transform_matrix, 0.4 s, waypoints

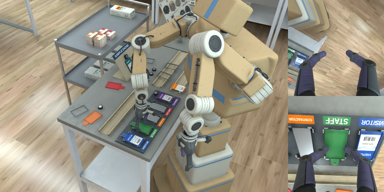R 369 -75 35, -1 0 -100, 74 67 -1, 41, tips 0 -28 146, 0 29 147. L 324 334 225, 0 0 -100, 22 98 0, 53, tips 0 35 146, 0 -35 147. Base. Camera 714 956 1204, -25 -71 -66, -94 33 0
right matrix: -0.669 0.743 -0.009 0.369 0.743 0.669 -0.003 -0.075 0.004 -0.009 -1.000 0.035; gripper: 0.041; thumb: 0.000 -0.028 0.146; index: 0.000 0.029 0.147
left matrix: -0.976 0.216 0.002 0.324 0.216 0.976 -0.001 0.334 -0.002 -0.001 -1.000 0.225; gripper: 0.053; thumb: 0.000 0.035 0.146; index: 0.000 -0.035 0.147
base: 0.000 0.000 0.000

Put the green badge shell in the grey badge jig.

right matrix: -0.669 0.743 -0.009 0.369 0.743 0.669 -0.003 -0.075 0.004 -0.009 -1.000 0.039; gripper: 0.056; thumb: 0.000 -0.037 0.146; index: 0.000 0.037 0.146
left matrix: -0.976 0.216 0.002 0.325 0.216 0.976 -0.002 0.334 -0.002 -0.002 -1.000 0.225
